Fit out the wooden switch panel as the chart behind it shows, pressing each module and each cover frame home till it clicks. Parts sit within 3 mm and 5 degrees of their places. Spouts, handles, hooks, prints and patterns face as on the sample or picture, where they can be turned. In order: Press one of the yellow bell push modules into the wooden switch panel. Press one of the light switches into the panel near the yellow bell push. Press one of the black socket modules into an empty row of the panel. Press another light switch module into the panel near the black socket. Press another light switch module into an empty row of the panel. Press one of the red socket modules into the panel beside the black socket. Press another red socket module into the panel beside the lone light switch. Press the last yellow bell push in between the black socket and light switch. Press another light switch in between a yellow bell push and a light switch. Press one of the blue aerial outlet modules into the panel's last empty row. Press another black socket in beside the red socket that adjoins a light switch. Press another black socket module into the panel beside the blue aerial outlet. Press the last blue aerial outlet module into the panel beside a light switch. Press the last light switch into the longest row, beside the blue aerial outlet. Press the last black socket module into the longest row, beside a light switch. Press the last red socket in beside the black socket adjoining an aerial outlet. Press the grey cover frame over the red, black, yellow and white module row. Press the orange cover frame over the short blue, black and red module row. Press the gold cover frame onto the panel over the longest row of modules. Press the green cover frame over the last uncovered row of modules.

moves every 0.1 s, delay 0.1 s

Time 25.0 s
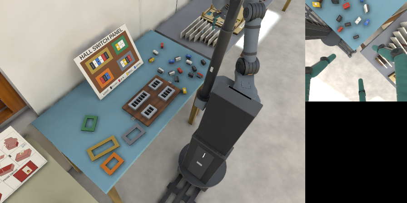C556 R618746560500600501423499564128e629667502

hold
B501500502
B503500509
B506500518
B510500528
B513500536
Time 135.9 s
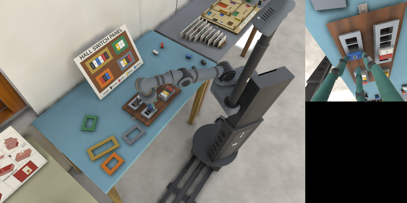C556 R500800447518596522403514517051e542737450

R500506500
R500511501
R500513500501500499500
R500513501
R501515501
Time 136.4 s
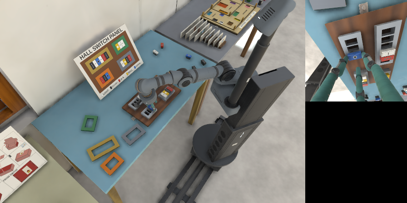C556 R500802447518596522402514517051e542739450

R501517502
R501516502501500498500
R501517501
R501512501501500498500
R500507500500500498507
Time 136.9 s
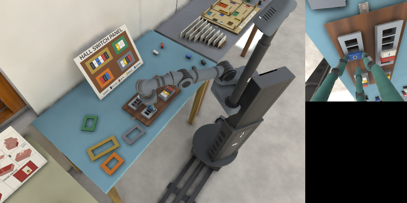C556 R500804447517596523402513517051e541740450

R500502500
R500499500500500499510
hold
R500499501
hold
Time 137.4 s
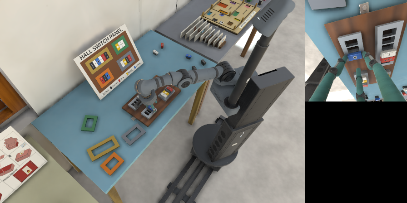C556 R500803447518596523402514517061e542739450

hold
hold
hold
R503492503500503500503
R507484506500508500500
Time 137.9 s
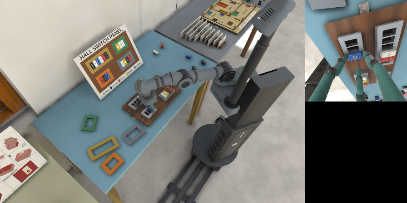C556 R500803447518596523403514517061e541739450

R515480514500517500500
R524482521500525500500e511467537
R529489527500531500500
R532496528499534499500
R531499526499534499500
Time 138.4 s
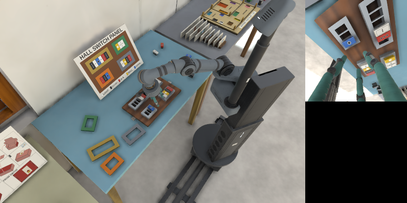C556 R509795455524596516415513551064e546724465

R530500525500534499500
R530500526500534499500
R529500527499534499500
R528499527499534499500
R528499527500534499500
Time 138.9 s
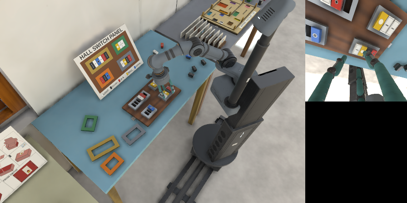C556 R527795471528596495468514594064e563708491

R528500527500534499500
R527500527499534500500
R527499527499534500500
R527499528500533499500
R526500528500533499500
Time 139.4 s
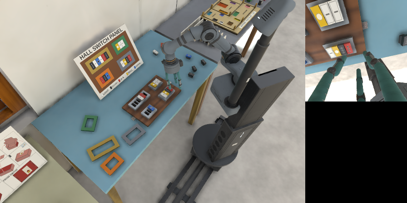C556 R542795486519596479532515594064e582696509

R525500528500533499500
R525499529500533499500
R526499529500533500500
R526500530500533500500e541490518
R525500529500533499500
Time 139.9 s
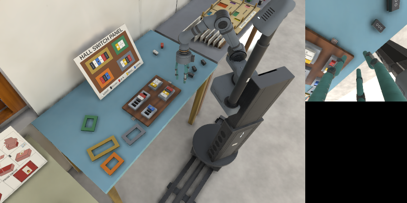C556 R556795502502596471581515556064e603689521

R525501530500533499500
R524505530500532500500
R522512527500529500500
R519516522500523499500
R511514514500514499500
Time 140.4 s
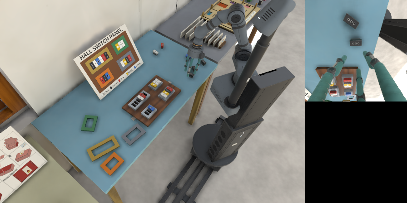C556 R568797516487596474599515505064e618685526

R504510506500505500500
R501506501501501500500
R500503500
R500501499
R500501500
